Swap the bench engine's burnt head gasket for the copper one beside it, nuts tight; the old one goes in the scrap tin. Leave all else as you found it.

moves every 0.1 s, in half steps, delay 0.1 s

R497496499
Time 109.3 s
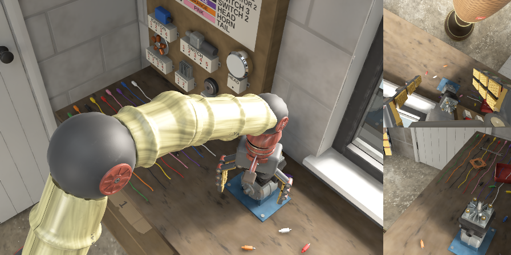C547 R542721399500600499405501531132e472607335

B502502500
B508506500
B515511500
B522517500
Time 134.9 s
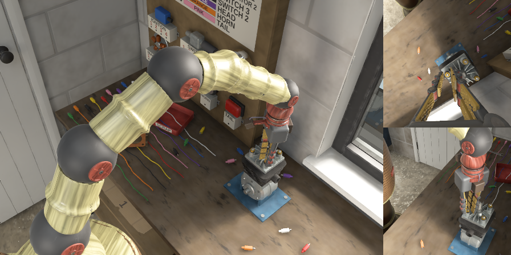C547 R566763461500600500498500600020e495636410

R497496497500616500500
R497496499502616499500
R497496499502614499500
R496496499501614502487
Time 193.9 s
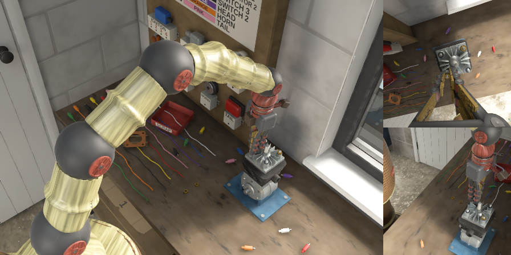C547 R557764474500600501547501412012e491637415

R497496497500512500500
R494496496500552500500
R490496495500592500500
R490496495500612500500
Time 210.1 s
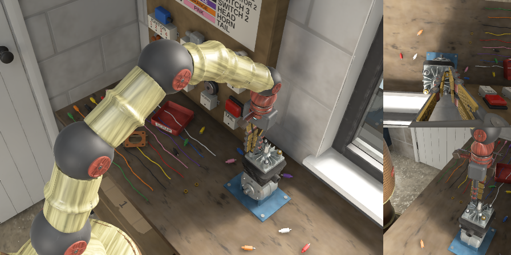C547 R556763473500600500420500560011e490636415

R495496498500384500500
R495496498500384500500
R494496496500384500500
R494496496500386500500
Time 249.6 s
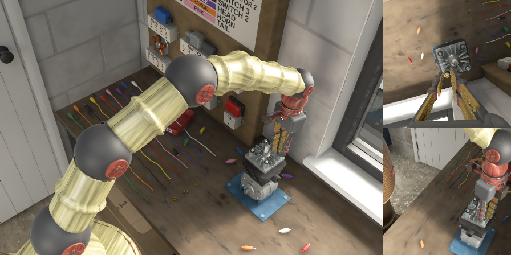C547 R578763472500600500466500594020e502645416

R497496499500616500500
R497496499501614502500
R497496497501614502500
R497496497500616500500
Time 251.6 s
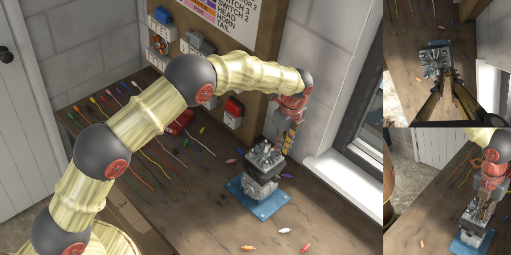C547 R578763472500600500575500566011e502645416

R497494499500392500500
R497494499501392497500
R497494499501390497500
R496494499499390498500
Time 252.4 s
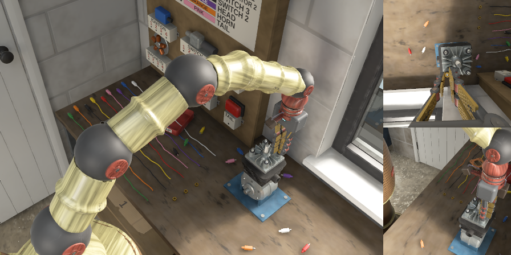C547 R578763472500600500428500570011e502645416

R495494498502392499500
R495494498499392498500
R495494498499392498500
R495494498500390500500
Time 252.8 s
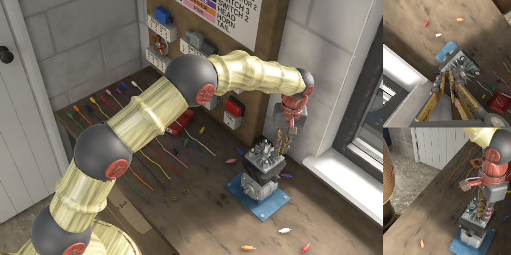C547 R578763472500600500401500485011e502645416

R495494498500390500500
R495492498499392498500
R495492498501392497500
R495492498500392500500
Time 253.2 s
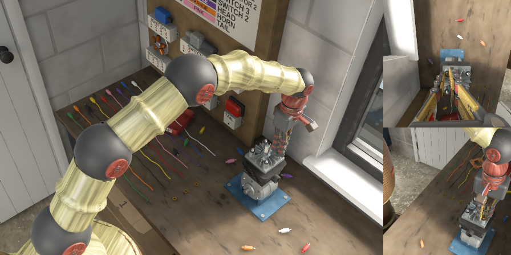C547 R578763472500600500435500424011e502645416

R495492498500392500500
R495492498500400500500
R497492497500438500500
R497496497500478500500
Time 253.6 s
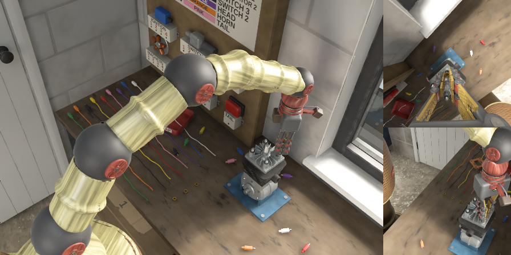C547 R577762472500600500505500400011e502645416

R497498497500496500500
hold
R497494497
R495478498
R488458496500502500500
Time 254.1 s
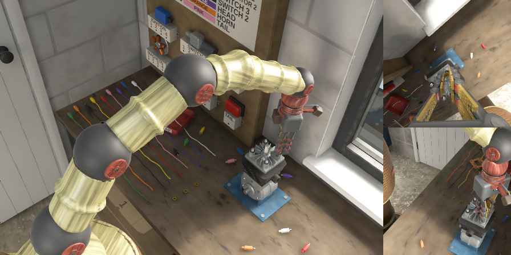C547 R578762472500600500509500400011e502645416

R468444492500516500500
R446440489500530500500
R419442486500544500500
R398448480500554500500
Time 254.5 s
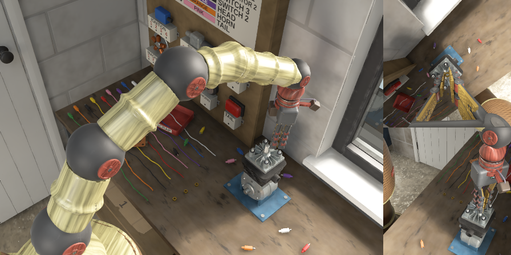C547 R571752470500600500497500400011e495637412

R387468478499558503500
R382494477499558503500
R389530479499558503500
R398556480499558503500
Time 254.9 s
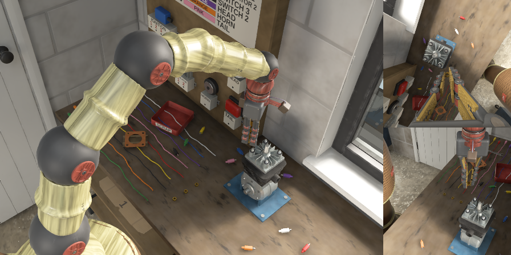C547 R548746467501600500457501410011e479624406

R407574481499558504500
R416582482501558502500
R419588481501558502500
R420588483501558502500
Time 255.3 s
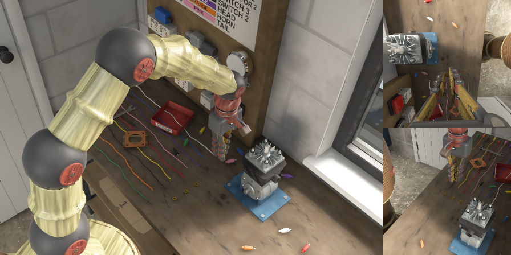C547 R527762463500600500422500437011e473624406

R420588483500558500500
R420588483500558500500
R420588483502558499500
R422588482503558501500
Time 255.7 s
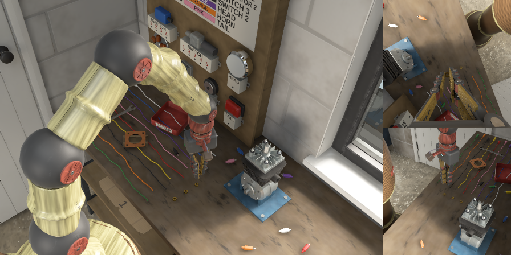C547 R510782461500600499403500476011e471629412

R422588482501558502500
R423588484501558502500
R425586484500556500500
R431580484500552500500
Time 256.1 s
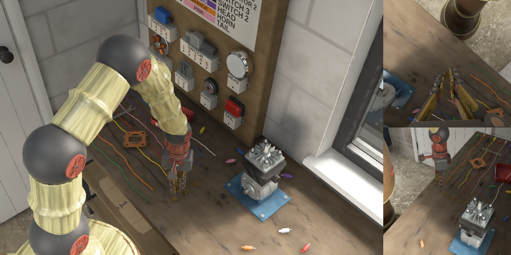C547 R493802458500600500402500520011e469638421

R454566488503536501500
R477552493503518501500
R492540496
R499534498
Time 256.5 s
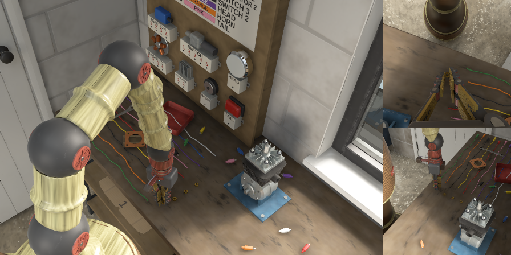C547 R482817456500600500411500546011e468648430

R502520499
hold
hold
hold
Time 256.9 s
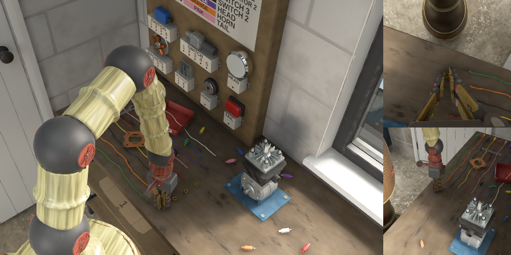C547 R482823456500600500411500546011e470652432

hold
hold
R504498499
hold
hold
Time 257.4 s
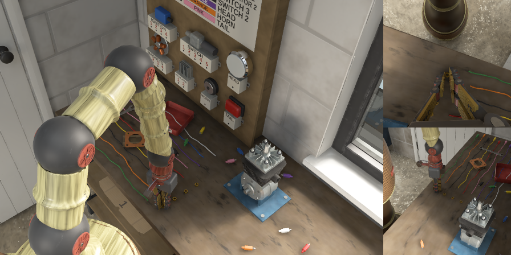C547 R483823456500600500411500546011e470653432

hold
R499496498500500500511
hold
hold
hold
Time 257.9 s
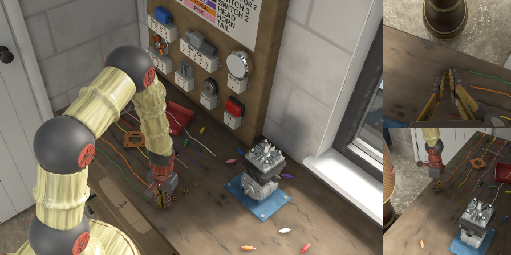C547 R483823456500600500411500546014e470652432

hold
hold
hold
hold
R502470499
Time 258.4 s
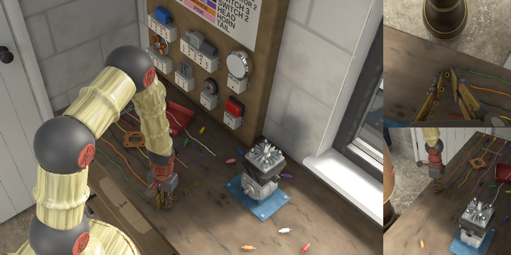C547 R483823456500600500411500546023e470652432

R509442501500504500540
R536422507500526500540
R560414509500548500540
R580410517500560500540
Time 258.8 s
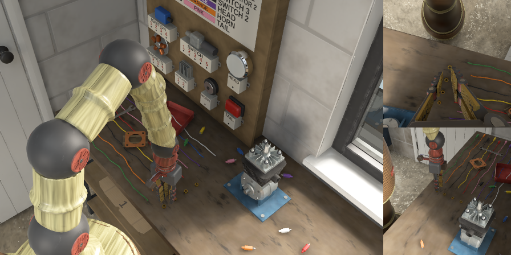C547 R488810457500600500418500557024e469645427

R587410519501564502540
R587408519501566502540
R587408519498566501540
R586408517497566499540
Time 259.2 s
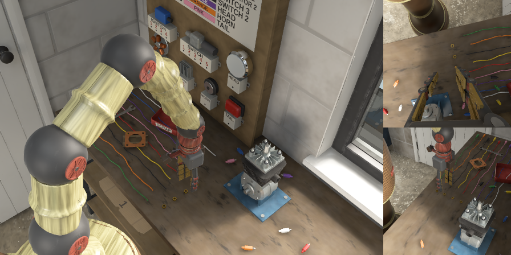C547 R506791461499600501454499589055e472634417

R584408518499566498540
R587410519500566500536
R589412520500566500500
R594420521498564501500
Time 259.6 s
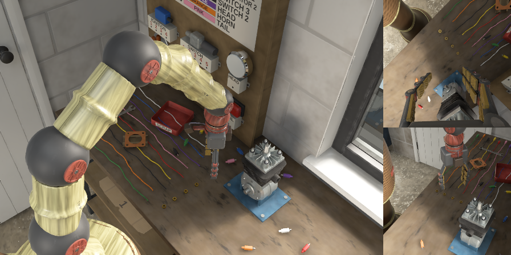C547 R526771464500600501503499600091e475628411

R598430519498564501500
R605442523500564500500
R608456524499564498500
R607474522499560498500
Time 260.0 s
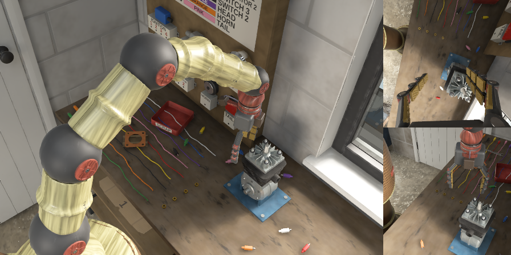C547 R549757469499600500550500586105e483629410

R596492520501554497500
R561514513501534497500
R525528504501512497500
R502522499
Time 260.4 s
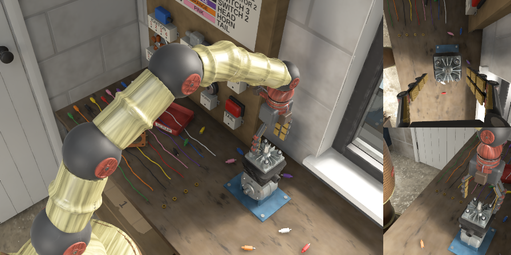C547 R567758472499600500576501565105e494637414

hold
hold
R497498499500500500500
R498498501
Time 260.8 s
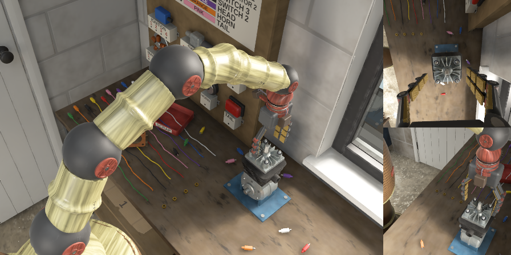C547 R567760472500600500576500565104e495639415

hold
hold
R495496498
hold
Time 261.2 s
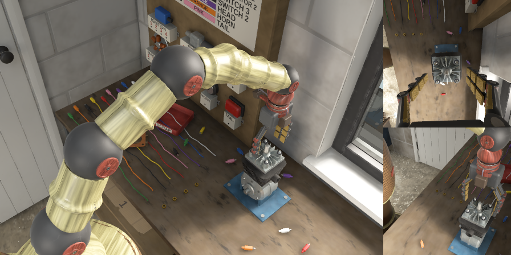C547 R567760473500600500576500565104e496639415

hold
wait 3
R495496498
hold
hold
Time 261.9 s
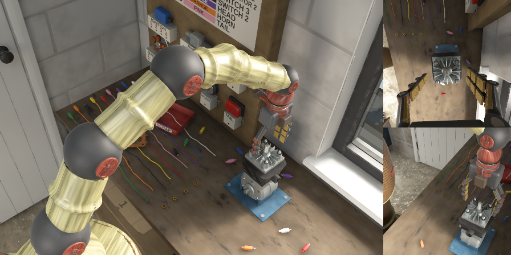C547 R567761472500600500576500565105e496639415

hold
R497516499
R495534498
R495542498
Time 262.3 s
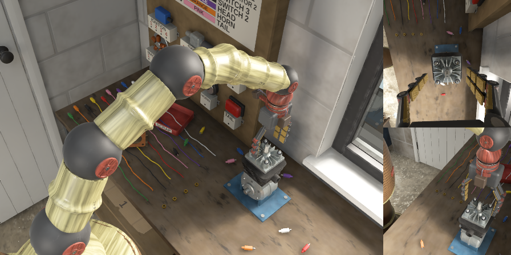C547 R567762472500600500576500565105e496640415

R497536499
R497534497
R497528497
R497514499
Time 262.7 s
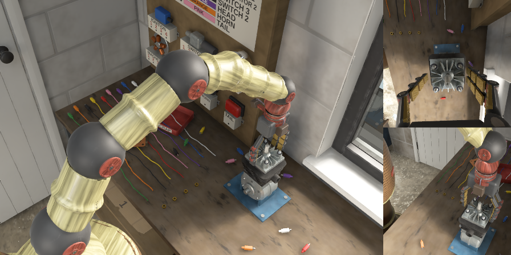C547 R566771472500600500576500565105e498644417

hold
hold
R497496499499500498478
R497496499
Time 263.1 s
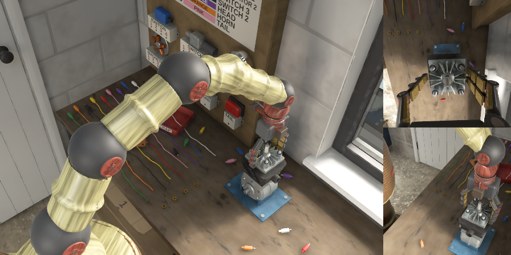C547 R566774472500600500576500565105e499645418

hold
hold
hold
hold
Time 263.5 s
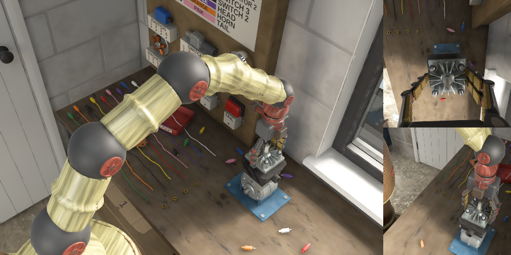C547 R567774472500600500576500565093e499645418

hold
hold
hold
hold
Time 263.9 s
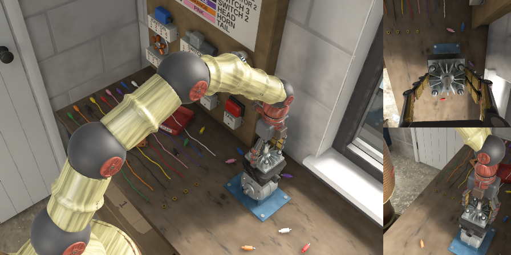C547 R567774472500600500576500565092e499645418

hold
R497480499
R497464499
R497452497
R495452498
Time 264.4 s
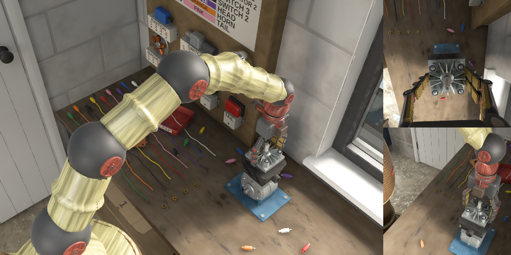C547 R567771472500600500576500565092e498643417

R495452498
R494454496
R485458488
R471466476
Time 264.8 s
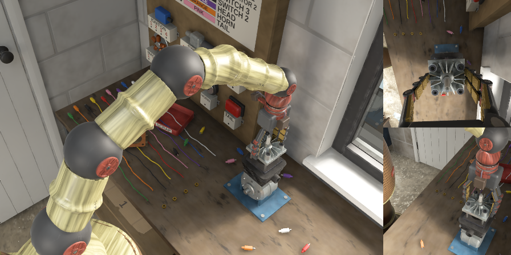C547 R566762472500600500576500565092e495639415

R445476458
R422490438
R411500427
R409510428
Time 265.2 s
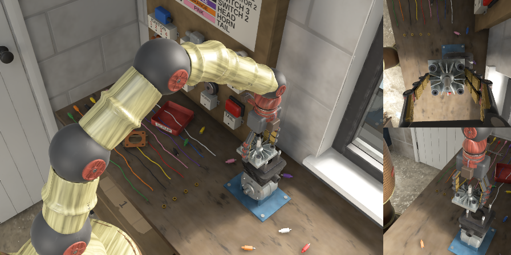C547 R555758464501600500576499565092e487630408

R415530430
R421548436
R430568444
R441582453
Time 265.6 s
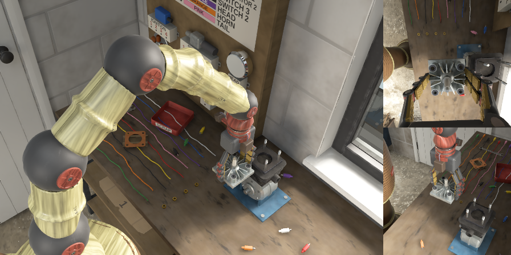C547 R536765449501600500576499566092e477624401

R452594459
R462600469
R467604471
R470604474
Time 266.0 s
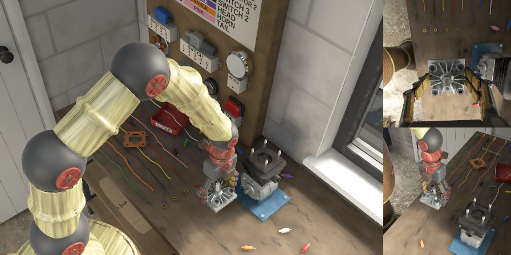C547 R525790440500600500575500566092e483634406

R471602476
R471596478
R479576482
R488554489
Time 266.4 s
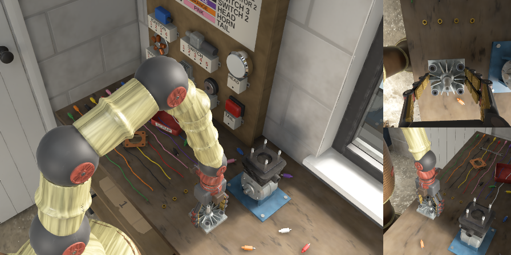C547 R519810436500600500575500566092e489644411

R496538495
R497530497
R497514499
R498500501
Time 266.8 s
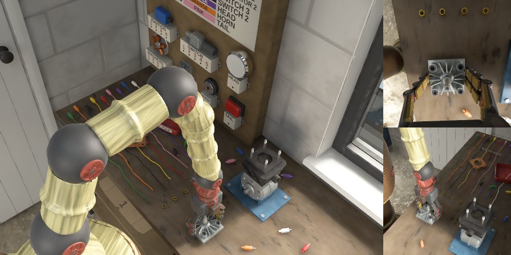C547 R518822435500600500575500566092e494653415

hold
hold
hold
R499498498
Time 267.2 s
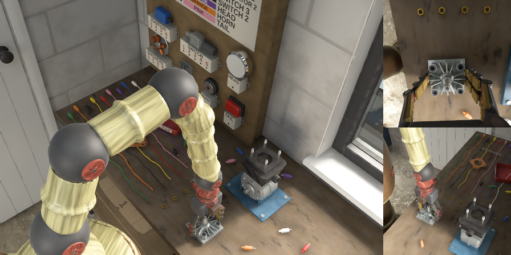C547 R518822435500600500575500566092e494653415

R499500498
R497502499
R497502499
R497502499
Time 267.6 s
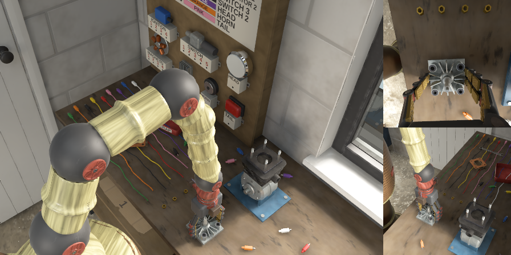C547 R518823435500600500575500566092e494654415

R497494499
hold
hold
hold
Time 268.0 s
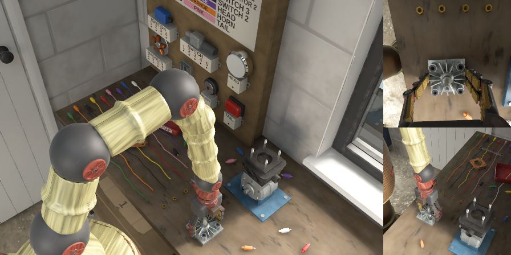C547 R518824435500600500575500566092e494655415

hold
hold
R497496499500500500512
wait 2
R499494498
hold
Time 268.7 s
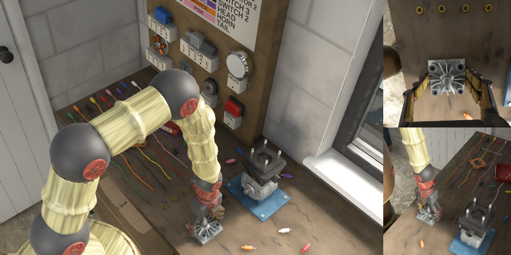C547 R518824435500600500575500566094e494654415

hold
R497498499
hold
hold
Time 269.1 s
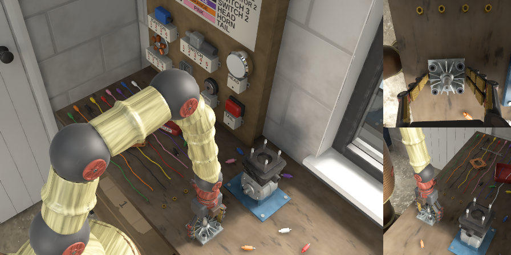C547 R518823435500600500575500566104e494654415

hold
R497470499
R497442499
R500426500502500499500
R500426500503500503488
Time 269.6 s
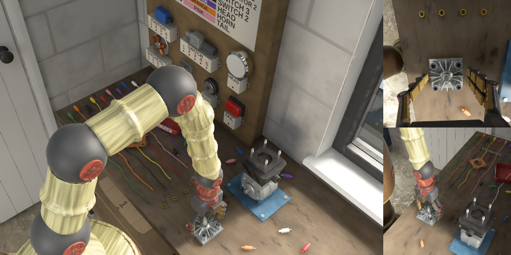C547 R518818435500600500575500566104e492650413

R506430506512498511500
R512434511521498518500
R517432513527498523500
R520420516534496526500
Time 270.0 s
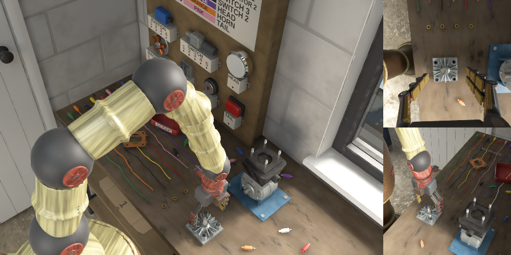C547 R520803436494599509575499566099e488640404

R524406521540496531500
R527398523541496532500
R529398524541496532500
R537404527543496532500
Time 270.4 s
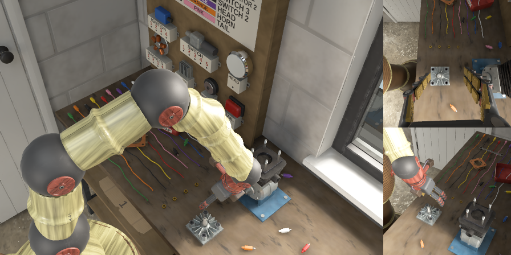C547 R526781441471588538573495568092e491636389

R545412531543496532500
R555422538541496534500
R564434544541496534500
R572454549541498534500
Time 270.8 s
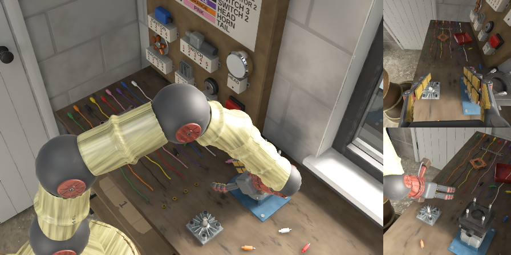C547 R535765447454567558573492568092e501640386

R577470552543498532500
R574486549540498531500
R569496546538498529500
R563502542534498526500
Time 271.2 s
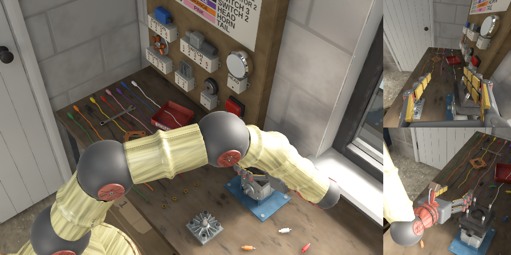C547 R554758459439532573573488567092e524668389

R558506539534500524500
R553510537531500523500
R536524524520500516500
R517532513510502509500
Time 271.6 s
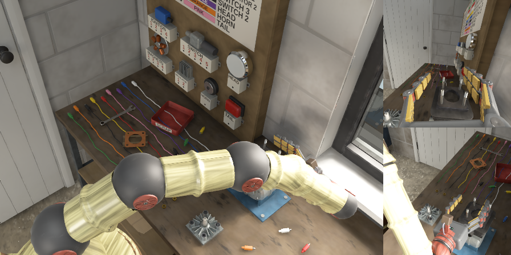C547 R567759466434506575574485566092e533688393

R502522506
hold
hold
hold
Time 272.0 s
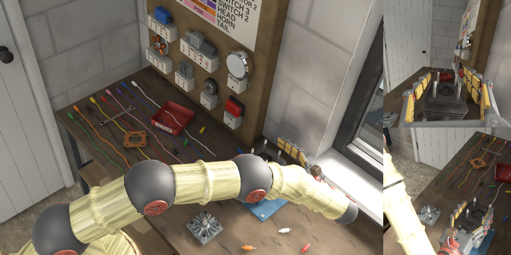C547 R569764468435501576575485565092e535697394

hold
hold
hold
hold
